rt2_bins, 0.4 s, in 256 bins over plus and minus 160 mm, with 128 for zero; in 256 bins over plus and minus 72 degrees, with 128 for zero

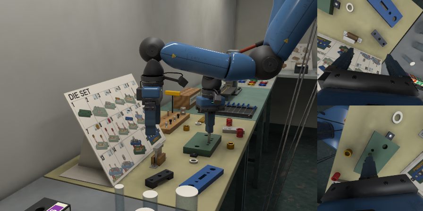R 388 39 80, 0 0 -100, 92 39 0, 0. L 565 271 162, 0 0 -100, 0 100 0, 94. Base. Camera 440 1158 450, 12 -96 -25, -99 -12 0

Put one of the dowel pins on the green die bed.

0 126 126 116 128 128 128 254 128 128 128 128 128 128 0 128 128 128
